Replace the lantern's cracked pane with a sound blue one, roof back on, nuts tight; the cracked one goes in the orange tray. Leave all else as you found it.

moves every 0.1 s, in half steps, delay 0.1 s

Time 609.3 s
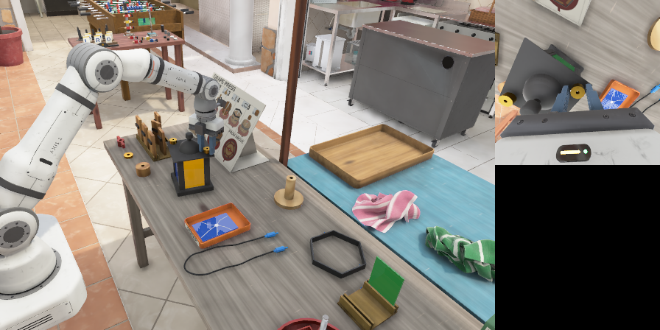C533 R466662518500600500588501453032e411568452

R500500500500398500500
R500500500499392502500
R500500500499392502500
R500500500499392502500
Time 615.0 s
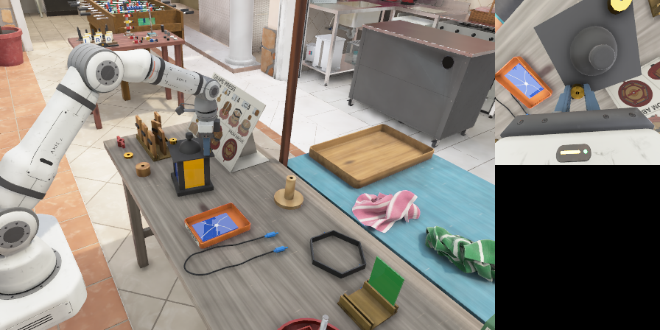C533 R466662517499600500506500600024e412568452

R500500500500608497500
R500500500500608497500
R500500500501608498500
R500500500501608498500
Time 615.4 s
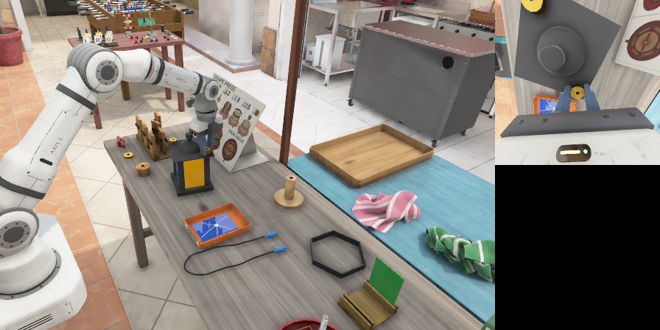C533 R466662517500600500575500566024e411568452

R500500500501610498500
R500500500500610497500
R500500500500610497500
R500500500500606497500
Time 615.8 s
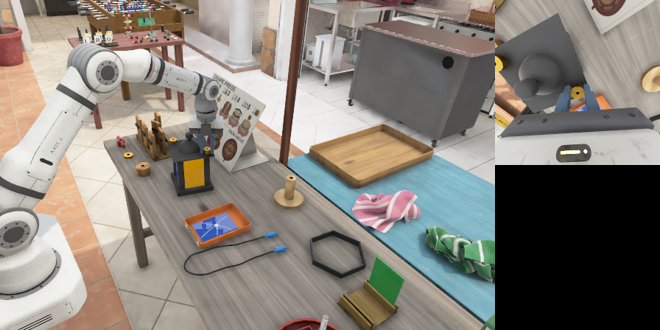C533 R466662517499600500600501494024e412568452

R500500500500572497500
R500498500500532497500
hold
hold
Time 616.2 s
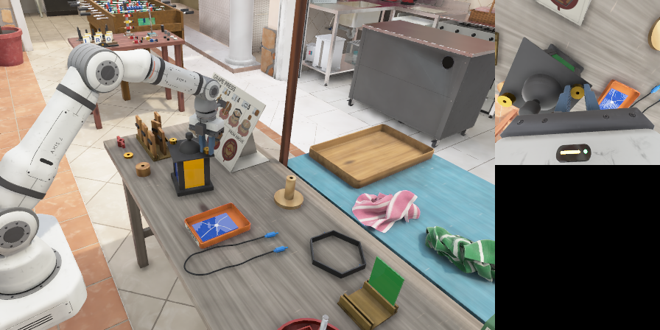C533 R466662517499600500588501453024e412568452

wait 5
R500496500501500498510
R500496500501500498508
hold
hold
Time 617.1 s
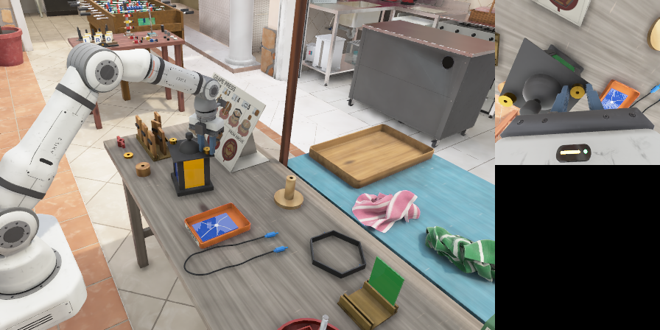C533 R466662517500600500588501453032e411568452

R500502500498484499500
R500500500498442499500
R500500500500408500500
R500500500499394502500
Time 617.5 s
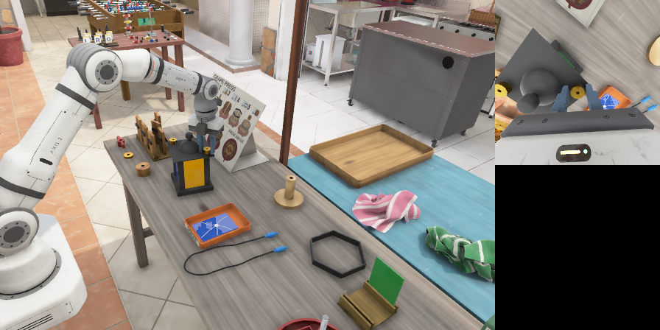C533 R466662518500600500597500478032e411568452

R501500498499392502500
R500500500499392502500
R498498499500392500500
R498498499500392500500
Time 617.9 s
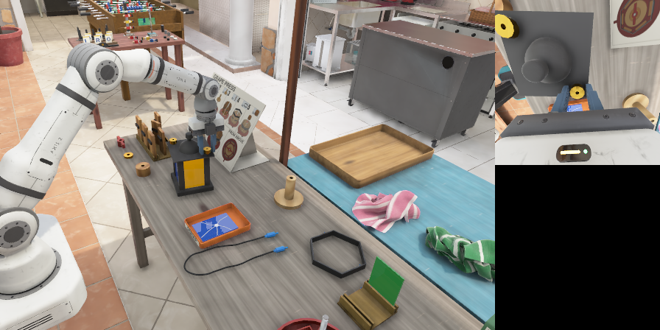C533 R466662518500600500585500552032e411568452

R500500500499390502500
R500500500499390502500
R500500500499392502500
R500498500499392502500
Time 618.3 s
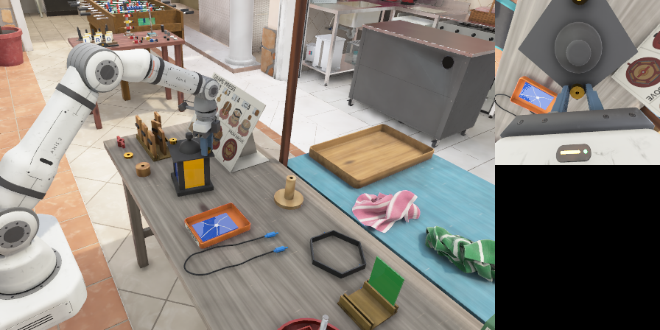C533 R466662518500600500523500597032e411568452

R500500500499392502500
R500500500500392500500
R498500499500392500500
R498498499499392502500
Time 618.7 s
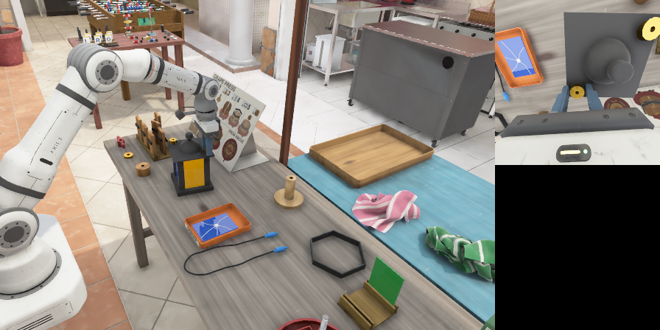C533 R466662518500600500448500585032e411568452

R500500500499390502500
R502500501500390500500
R501500498500392500500
R500498500499392502500
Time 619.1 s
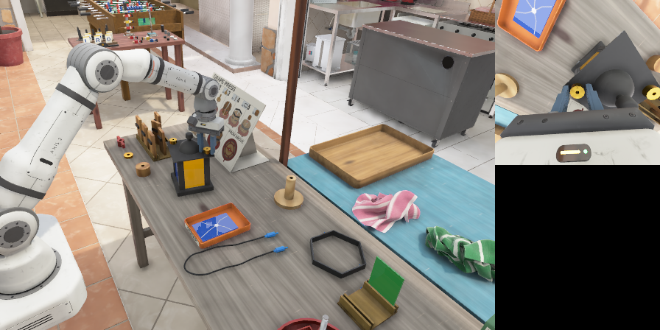C533 R466662518500600500403500523032e411568452

R500500500499392502500
R500500500500392500500
R498500499500392500500
R498498499500392500500
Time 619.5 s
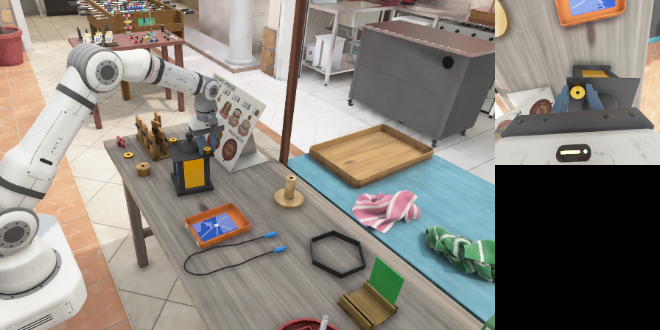C533 R466662518500600500415500448032e411568452

R500500500499390502500
R500500500499390502500
R500500500500392500500
R500498500500392500500
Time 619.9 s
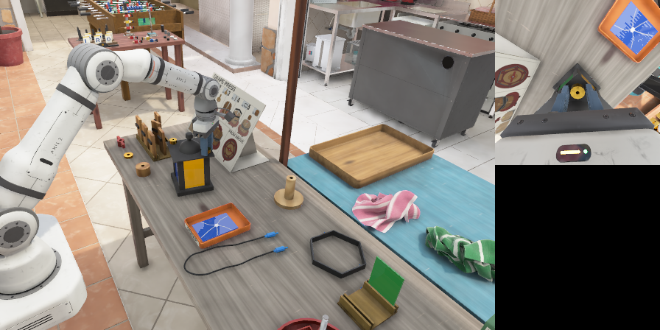C533 R466662518500600500477500403032e411568452

R500498500500408500500
R500500500500448500500
hold
R500498500500498500500
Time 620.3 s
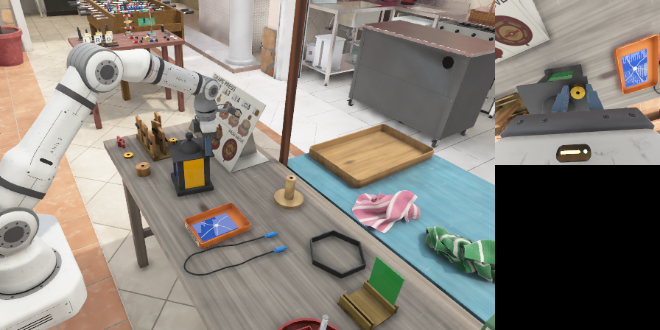C533 R466662518500600500529500404032e411568452

hold
R500500500
hold
R498500499500500500468
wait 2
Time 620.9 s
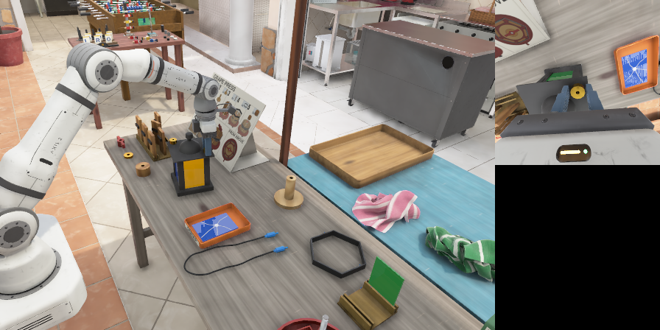C533 R466662518500600500529500404032e411568452

hold
hold
hold
hold
hold
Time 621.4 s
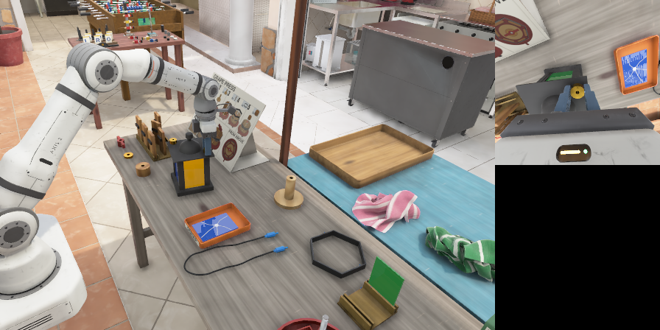C533 R466662517500600500529500404024e411568452

R500498500500504500500
R500500500500536500500
R500500500501576498500
R500500500501602498500
R500500500501608498500
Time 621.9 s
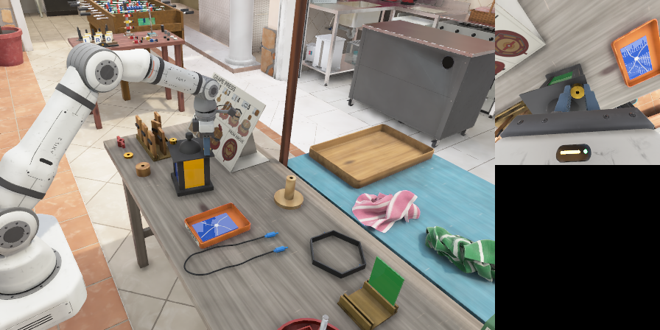C533 R466662517500600500503500400024e411568452

R500500500501608498500
R500500500501608498500
R500500500501608498500
R500498500501610498500
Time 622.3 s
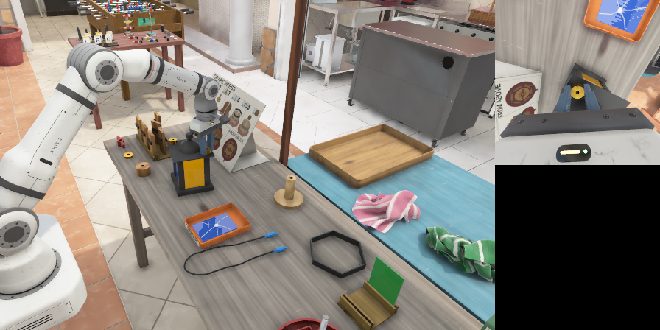C533 R466662518500600500432500427024e411568452

R500500500501610498500
R500500500501608498500
R500500500501608498500
R500500500500608497500
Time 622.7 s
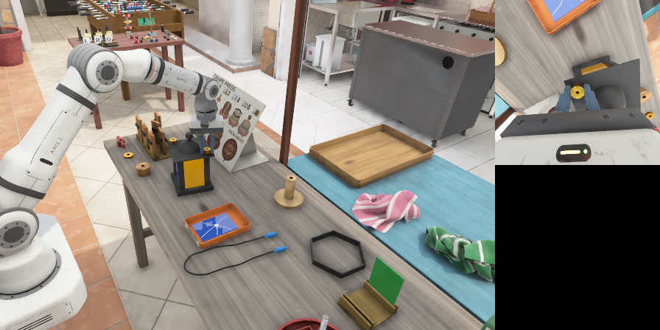C533 R466662518499600500400499496024e411568452

R500500500500610497500
R500498500500610497500
R500498500500608497500
R500498500500608497500
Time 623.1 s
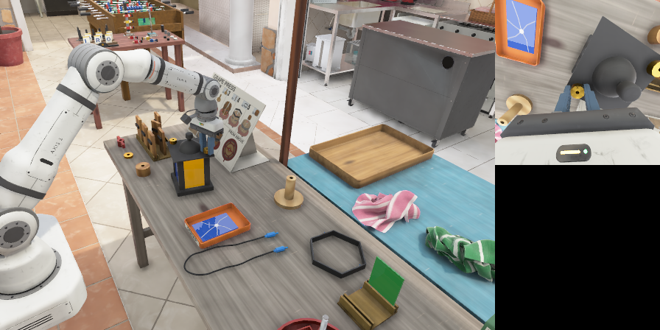C533 R466662518499600500427499568024e412569452

R500500500500608497500
R500500500500608497500
R500500500500608497500
R500498500500610497500
